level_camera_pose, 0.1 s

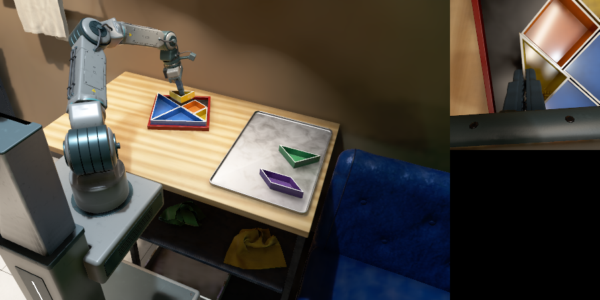R -150 757 1326, 24 97 -1, 1 -1 -100, 2. Base. Camera 834, 3 63 78, 100 -4 0
R462689582524597499501499400002 B500500500

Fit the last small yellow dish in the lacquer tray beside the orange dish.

R462690582524597499501499400000
